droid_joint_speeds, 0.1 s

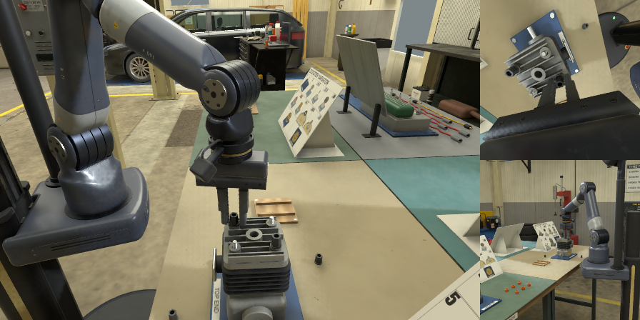R joints 48 27 89 0 65 -113, 342 -320 187, -1 0 -100, -91 42 1, 21. Torso joints 540. Base. Camera 243 -713 505, 25 86 -46, 96 -29 -3

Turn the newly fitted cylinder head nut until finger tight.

[-0.02, 0.01, 0.00, -0.03, -0.01, -1.07, 0.81, 0.000, 0.000, 0.000, 0.00]
